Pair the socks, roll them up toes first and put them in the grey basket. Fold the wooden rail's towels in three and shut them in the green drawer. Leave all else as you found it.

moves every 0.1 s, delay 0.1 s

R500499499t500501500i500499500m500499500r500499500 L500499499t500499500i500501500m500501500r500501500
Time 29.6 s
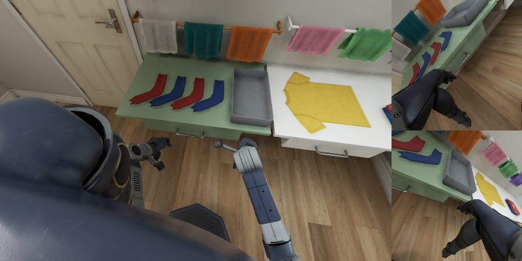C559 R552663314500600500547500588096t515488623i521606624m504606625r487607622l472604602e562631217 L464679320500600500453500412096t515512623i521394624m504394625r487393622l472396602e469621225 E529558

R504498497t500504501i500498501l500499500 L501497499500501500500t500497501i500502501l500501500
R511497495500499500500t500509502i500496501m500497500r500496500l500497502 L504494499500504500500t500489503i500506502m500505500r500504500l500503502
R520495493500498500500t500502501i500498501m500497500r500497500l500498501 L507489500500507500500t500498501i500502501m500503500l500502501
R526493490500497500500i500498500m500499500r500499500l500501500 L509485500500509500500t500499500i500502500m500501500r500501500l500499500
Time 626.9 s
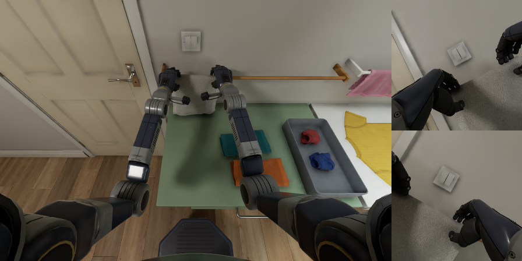C556 R523620402479569570499429570029t515524624i521568626m504568625r488568621l473572609e551623274 L482621399520567571501573431031t514476625i521430626m504430625r488430621l473427609e456625270 E500555

R500507491i500503500r500502501
R500510499m500500499
R500507503498500500500 L500502502497500500500
R500504504495500500500m499503500r500503501 L500501503495500500500
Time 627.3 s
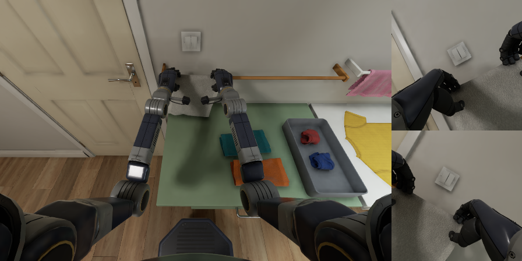C556 R524621399479568570499428570028t515524624i521569625m505565624r488569621l473572609e551625272 L482621399520567571501572431031t514476625i521430626m504430625r488429621l473427609e457624271 E500555

R500503506493500500500m499503501 L500500505494500500500
R500503507493500500500m499504501 L500500506493500500500
R500504508492499500500i500501501m499506502r499505502 L500501506492500500500r500500501
R500504508491499501500m500507503 L500502506492500500500m500498501
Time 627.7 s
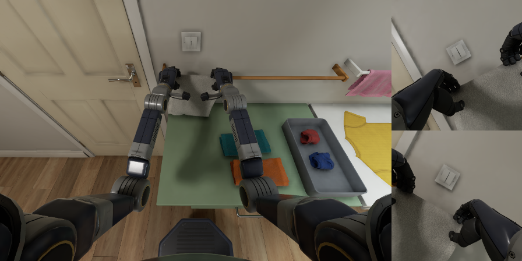C556 R524621401479574564499434575028t515524624i521569625m504564623r488566620l473572609e550623276 L482620401520573565501566425030t514476625i521430626m504431625r488429621l473427609e457622276 E500555

R500505509490500501500m500508503r499508503 L500503507491500500500m500498501
R500506510490500500500m500509503r499510503 L500504507490500500500m500498501
R500508510490499500500i500502500m499511504r498512503 L500504507491500500500
R501510509490499500500m499511504r498513504 L500505506491500500500
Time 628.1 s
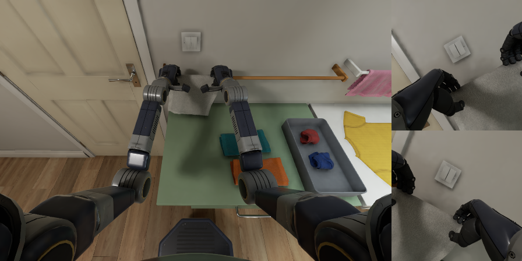C556 R524620402479580557500442581028t515524624i521569626m504565623r488564620l473572609e549620281 L482619402520580557501558419031t514476625i521430626m504429625r488429622l473427609e457620281 E500555

R501513509489499500500i500501500m499510504r498512504 L500507507491500500500r500501499
R500512507489499500500i500498500 L500508506490500500500m500501500
R500509503490500500500m500499500r501496499 L500507502491500500500m500502500r500502499
R499502500493500500500i500493499m501495499r501493498 L500504499493500500500m500503500r500503500
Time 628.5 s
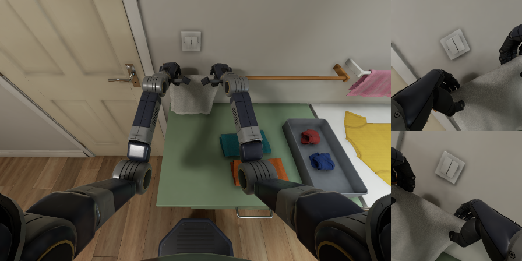C556 R524624403479588543499455590037t515524624i521574626m503577627r486578624l473573609e549615285 L482621403520587545501546411033t514476625i521428626m504428626r488428622l473427609e458615284 E500555

R499500498495500500500i500494499m501494498 L499502498495500500500i500503499
R500500498497500500500m501495498 L499502498496500500500i500504499m500503499
R500501499498500500500i500493498m500497499r501498499 L500503498497500500500r500503499
Rm500497499 Li499505499m500503499
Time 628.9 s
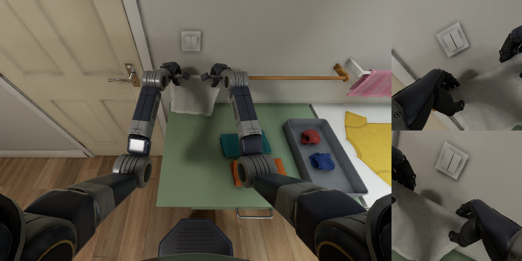C556 R524624404479590538499461592034t515524624i521573626m504572626r487572622l473573609e548613287 L482622403521589540501541409033t514476625i521428626m504429626r487429622l473427609e458613286 E500555

Ri500493499 Lm500503499
Rm500499500 Li499506499m500503499
Ri499493499 Lm500503499
hold
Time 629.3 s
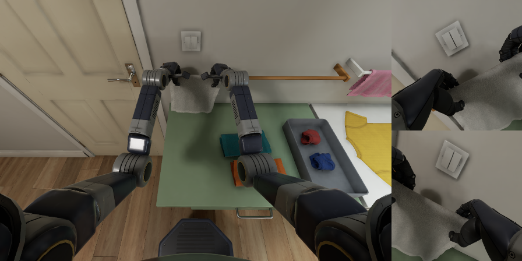C556 R524624404479591537500462593032t515524624i522571626m504570625r488571621l473573609e548613287 L482622403521590539501540408032t514476625i521428625m504429626r487429621l473427609e458613286 E500555

Rm500499500 Li500506499
Li500507499
hold
Ri500492499 Lm500503499
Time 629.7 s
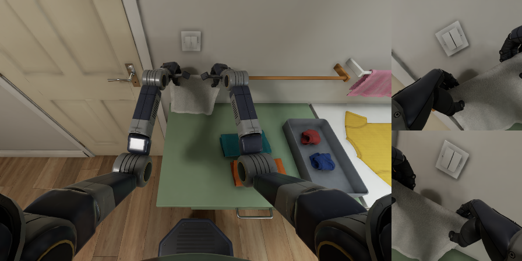C556 R524624404479591537499462593032t515524624i521571625m504570625r488571621l473573609e548613287 L482622403521590539501540408032t514476625i521428625m504430625r487429621l473427609e458613286 E500555

Li500507499
Li500508499
Ri500492498
hold
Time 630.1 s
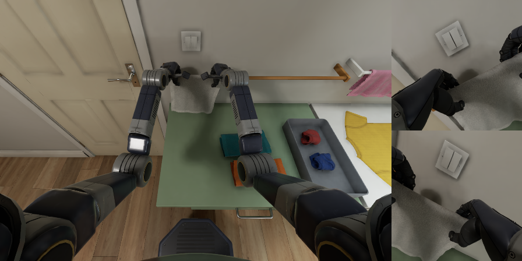C556 R524624404479591537500462593031t515524624i521571626m504570625r488571621l473573609e548613287 L482622403521590539501540408031t514476625i521429626m504430625r487430621l473427609e458613286 E500555

Ri500492498 Li500508499
Lm501503499
Li500509499
Ri499492498 Li500509498
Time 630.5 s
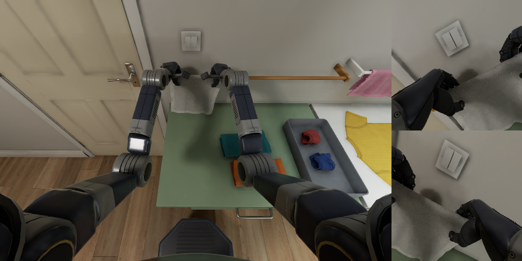C556 R524624403479591537500462593031t515524624i521570625m504570625r488571621l473573609e548613287 L482622403521590539501540408031t514476625i521429626m504430625r487430621l473427609e458613286 E500555

Lr501502500
Lm500503499
Ri500492499 Lt501499500m499504499r500503500l500501500
R500498498 L500501496i499506499m499503500r500502500l500502500
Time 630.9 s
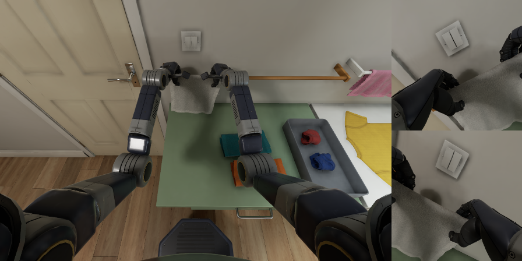C556 R524625403479591537500462593031t515524624i521570625m504570625r488571621l473573609e548613286 L482623403521590539501540408031t514476625i522430626m505430625r488430622l473427609e458613286 E500555

R500497500t500501500i500495499m500499500l500499500 L500500497t500498500i499505499r500503500l500501500
R500495501t501504500i500497500m500498500r500494500l500494500 Lt500497499i499504499m500501499r500506500l500506500
R500493501t501500500i500501500m500499500r500497500l500497500 L500500498t500499500i500502500m500502500r500503500l499503500
R500493500t500501500i500499500r500494500l500494500 L500500499t500498499i500503499r500506499l500505500
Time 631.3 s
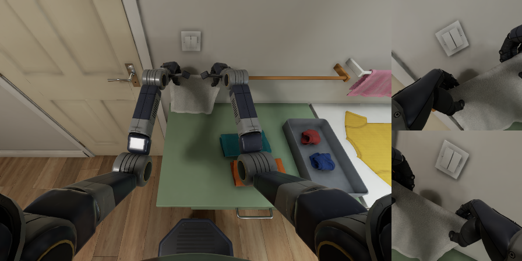C556 R524624405479591537499462593027t515526624i521568625m504569625r488568621l473569609e548612288 L482623404521590539501539408028t515473624i521429626m504431625r488432622l473431610e458613287 E500555

R500494499t500505499i500497499m500498499r500496500 L500499500t500494499i500505499m500503499r500505499
Rt500509498i500495499m500497499 L500499500t501493499i500506499
R500497499 L499499500t501494499
Rr500497500l500499500 L499498499t500496499i500504499m500502500r500503500l500501500
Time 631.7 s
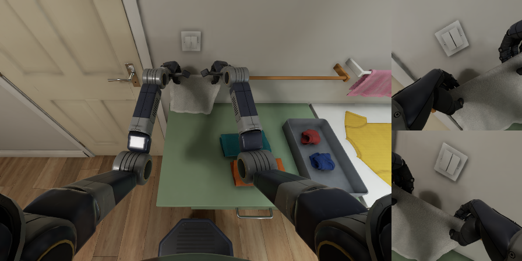C556 R524622405479591537499462593022t515530623i521567625m504567625r488565622l473565609e548611289 L482622405521590539501539408021t515469623i521432625m504433625r487434622l473434610e458612287 E500555

Ri500497500m500498500r500497500 Lt500496499i500504499r500503500l500502500
Rl500499500 Lm500502500
Rt500503500r500497499l500499500 Lr500503499
Rt500504499i500496499m500498499r500496499l500498500 Lt500496499i500504499
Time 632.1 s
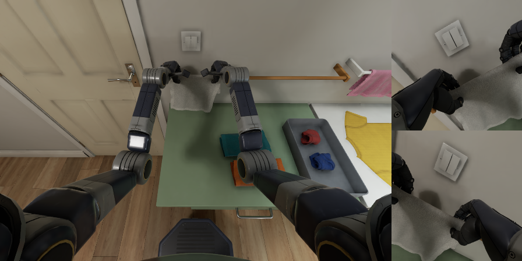C556 R524622405479591537499462593019t515532623i521565625m504566625r488564622l473564609e548611289 L482622405521590538501539408019t516468623i521434625m504434625r487436622l473436610e458612288 E500555

Rt500505499 L500499498m500502500
Ri500496499m500497500 Lt500495499l500501500
Rl500499500
Lr500503500
